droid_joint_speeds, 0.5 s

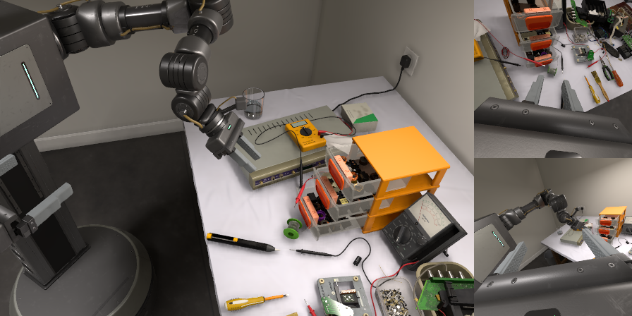R joints 58 44 -23 113 -57 36 -96, 467 -136 1206, -8 99 -7, 99 8 -7, 110. L joints 101 34 -103 113 -83 -39 5, 627 271 983, 69 18 -70, 27 -96 2, 36. Torso joints 701. Camera 960 -313 1649, -39 60 -70, 84 54 -1

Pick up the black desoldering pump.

[0.00, 0.00, 0.00, 0.00, 0.00, 0.00, 0.00, 0.00, 0.13, -0.75, -0.78, 0.00, 0.32, 0.05, 0.85, 0.67, 0.001]
